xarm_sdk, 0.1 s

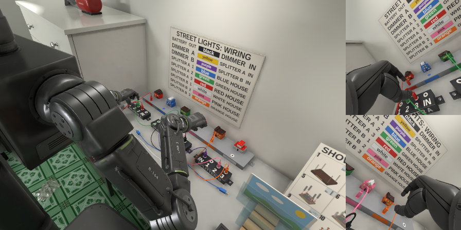R 508 -290 159, 49 -17 -85, 80 -30 52, 15, tips 13 20 104, 12 59 105, 6 36 62, -8 34 55, -18 33 50. L 526 87 128, 52 -13 -84, -85 -2 -53, 14, tips 12 -20 104, 13 -58 105, 5 -36 63, -8 -34 55, -18 -33 50. Base. Camera -92 -499 701, 68 39 -62, 53 -85 5
right.set_servo_cartesian([507.8, -290.3, 158.8, 148.5, -1.0, 69.7])
right.set_gripper_position(153)
right.move_thumb(12.8, 20.2, 104.2)
right.move_index(12.5, 58.6, 105.2)
right.move_middle(5.5, 36.1, 61.9)
right.move_ring(-8.4, 34.1, 55.0)
right.move_little(-18.2, 32.6, 49.5)
left.set_servo_cartesian([525.6, 86.9, 127.8, -147.9, -6.8, -93.0])
left.set_gripper_position(151)
left.move_thumb(12.4, -20.4, 104.4)
left.move_index(12.9, -58.3, 105.3)
left.move_middle(5.1, -36.4, 62.7)
left.move_ring(-8.0, -34.0, 55.4)
left.move_little(-18.1, -33.2, 49.5)
base.move(0.0, 0.0, 0.0)

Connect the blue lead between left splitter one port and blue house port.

right.set_servo_cartesian([453.5, -342.8, 158.9, 150.8, 11.7, 69.4])
right.move_thumb(12.8, 20.7, 104.2)
right.move_index(12.4, 58.1, 105.2)
right.move_middle(5.5, 36.2, 62.1)
right.move_ring(-8.4, 34.0, 54.5)
right.move_little(-17.9, 32.8, 49.3)
left.set_servo_cartesian([495.6, 62.0, 128.2, -148.3, 5.3, -93.0])
left.set_gripper_position(154)
left.move_thumb(12.5, -20.1, 104.4)
left.move_index(12.7, -58.6, 105.4)
left.move_middle(5.2, -37.1, 62.9)
left.move_ring(-8.0, -34.0, 55.5)
left.move_little(-17.9, -33.2, 48.9)
base.move(0.0, 0.1, 0.0)
